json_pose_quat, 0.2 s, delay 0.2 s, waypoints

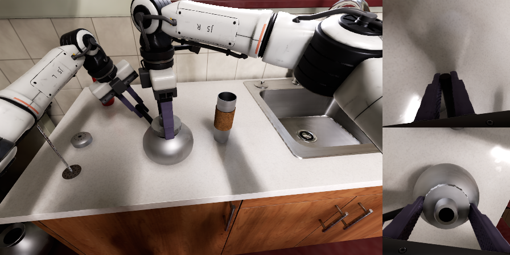R 535 -16 103, -1 0 -100, -99 -10 0, 82. L 679 62 55, 17 -38 -91, 41 -81 42, 18. Base. Camera 153 -15 417, 74 -14 -66, -18 -98 0
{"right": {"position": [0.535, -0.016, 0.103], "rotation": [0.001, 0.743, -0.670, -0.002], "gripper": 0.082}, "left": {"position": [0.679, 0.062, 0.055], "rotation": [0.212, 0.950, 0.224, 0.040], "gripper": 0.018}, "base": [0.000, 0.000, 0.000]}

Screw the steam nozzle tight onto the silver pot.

{"right": {"position": [0.534, -0.016, 0.105], "rotation": [0.001, 0.719, -0.695, -0.003], "gripper": 0.088}, "left": {"position": [0.679, 0.064, 0.056], "rotation": [0.212, 0.951, 0.224, 0.039], "gripper": 0.000}, "base": [0.001, 0.000, -0.001]}
